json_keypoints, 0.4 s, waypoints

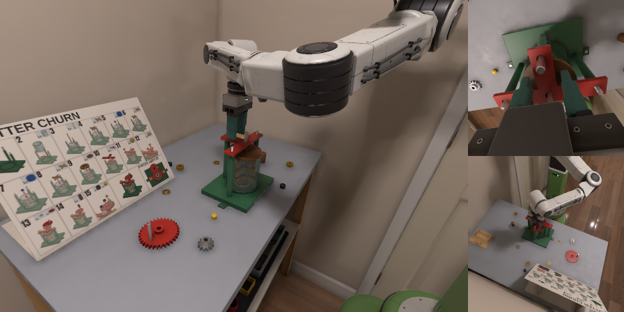R 707 130 198, 0 0 -100, 1 -100 0, 43. Base. Camera 359 724 472, 45 -76 -46, -84 -53 6
{"arm": {"points": [707.3, 130.2, 317.8, 706.5, 161.5, 197.7, 707.4, 98.2, 197.9]}, "base": [0.0, 0.0, 0.000]}

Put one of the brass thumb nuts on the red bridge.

{"arm": {"points": [680.5, 69.7, 355.7, 679.0, 101.7, 235.7, 679.8, 38.4, 235.6]}, "base": [0.0, -0.1, 0.000]}
